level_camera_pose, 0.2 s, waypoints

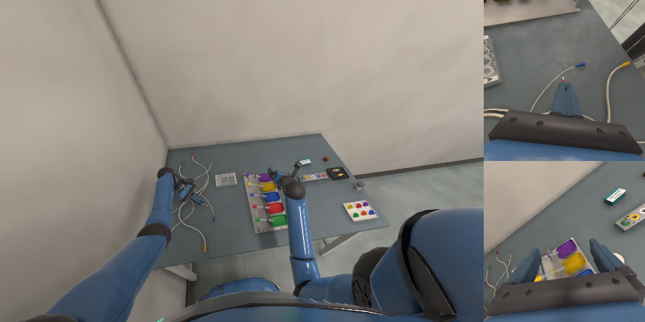R 189 648 497, -3 58 82, 95 28 -16, 94. L -216 774 402, 63 73 -26, -37 0 -93, 2. Base. Camera 1650, 0 75 67, 100 0 0
R547662374497558582595528484094 L446694350563573474463500407002 B500500500

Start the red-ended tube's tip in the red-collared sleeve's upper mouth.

L446693350563573475463500407000
